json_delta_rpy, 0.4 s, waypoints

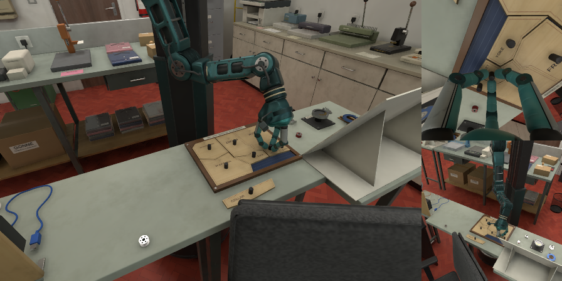R 169 423 31, -1 1 -100, -71 -71 0, 14, tips 0 -16 152, 13 8 153, -13 7 153. Base. Camera 750 432 463, -75 -28 -60, -33 94 -3

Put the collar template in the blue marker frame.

{"arm": {"position": {"x": 19.6, "y": -1.3, "z": 32.1}, "rotation": {"roll": 8.3, "pitch": 0.1, "yaw": -9.7}, "grip": 0.19, "thumb": {"thumb_x": 0.0, "thumb_y": -7.1, "thumb_z": 0.0}, "index": {"index_x": 6.3, "index_y": 3.6, "index_z": 0.0}, "middle": {"middle_x": -7.0, "middle_y": 3.4, "middle_z": 0.0}}, "base": {"forward": -0.1, "left": 0.0, "turn_left": 0.0}}
